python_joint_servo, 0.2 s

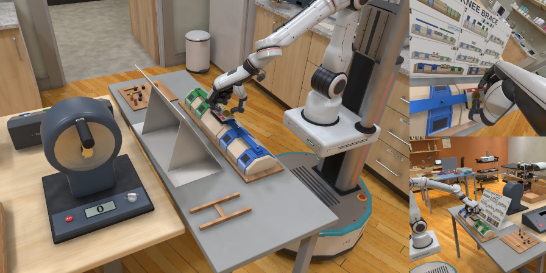R joints -8 -9 125 -49 47 53, 550 -3 103, 1 2 -100, 83 -56 0, 19, tips 24 38 154, 24 95 156, 9 62 105, -14 57 94, -30 56 85. Torso joints 321. Base. Camera 1107 1013 825, -34 -73 -59, -91 41 2
arm.servo_j([-0.132, -0.164, 2.181, -0.851, 0.824, 0.925])
arm.gripper.move(0.019)
arm.move_thumb(0.024, 0.038, 0.154)
arm.move_index(0.024, 0.095, 0.156)
arm.move_middle(0.009, 0.062, 0.105)
arm.move_ring(-0.014, 0.057, 0.094)
arm.move_little(-0.030, 0.056, 0.085)
torso.move(0.321)
base.move(0.000, 0.000, 0.000)

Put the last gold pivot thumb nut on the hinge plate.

arm.servo_j([-0.056, -0.169, 2.144, -0.779, 0.816, 0.790])
arm.move_little(-0.030, 0.056, 0.084)
